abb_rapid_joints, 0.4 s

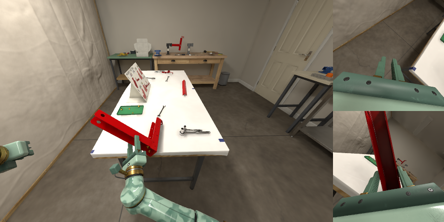R joints 33 -10 -69 79 -61 -65 -125, 520 154 118, 96 23 16, 3 -64 77, 49. L joints 45 107 -54 129 61 -65 -76, 424 531 158, 55 38 -74, 58 -81 1, 17. Torso joints 278. Base. Head 0 35. Camera 180 1 530, 82 0 -58, 0 -100 0
T_ROB_R: MoveAbsJ [33.1,-9.5,-68.7,79.0,-61.0,-65.2,-124.7], vmax, fine, tool0;
T_ROB_R: g_MoveTo 48.7;
T_ROB_L: MoveAbsJ [44.7,106.7,-53.6,129.2,61.1,-64.8,-76.0], vmax, fine, tool0;
T_ROB_L: g_MoveTo 17.2;
Set_torso [278.4];
Set_base [0.0,0.0,0.0];
Set_head [0.1,35.1];

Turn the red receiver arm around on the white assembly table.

T_ROB_R: MoveAbsJ [35.3,-12.5,-71.8,71.6,-57.4,-64.3,-139.4], vmax, fine, tool0;
T_ROB_R: g_MoveTo 38.9;
T_ROB_L: MoveAbsJ [44.7,106.9,-53.7,129.4,60.9,-64.6,-75.9], vmax, fine, tool0;
Set_base [-0.1,0.0,0.0];
